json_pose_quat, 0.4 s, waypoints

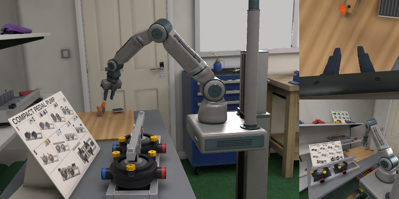R 596 -309 1013, 26 -34 -90, -86 -51 -5, 31. Base. Camera 465 1494 1399, -6 -97 -22, -100 7 -4
{"arm": {"position": [0.596, -0.309, 1.013], "rotation": [0.086, 0.844, -0.489, 0.203], "gripper": 0.031}, "base": [0.000, 0.000, 0.000]}

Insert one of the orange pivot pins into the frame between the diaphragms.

{"arm": {"position": [0.630, -0.447, 0.982], "rotation": [0.116, 0.860, -0.438, 0.233]}}
